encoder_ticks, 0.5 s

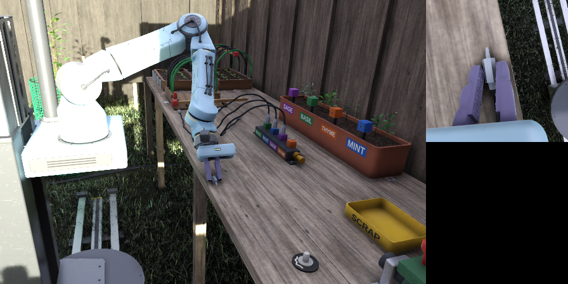R joints -16 66 -55 129 -21 -13 -70, 398 -308 16, -3 -71 -71, -100 5 -1, 16. Torso joints 529. Base. Camera 159 -1092 448, 27 89 -37, 96 -28 3
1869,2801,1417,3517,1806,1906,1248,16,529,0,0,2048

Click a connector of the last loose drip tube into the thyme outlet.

1869,2800,1417,3517,1806,1905,1248,0,529,0,0,2048
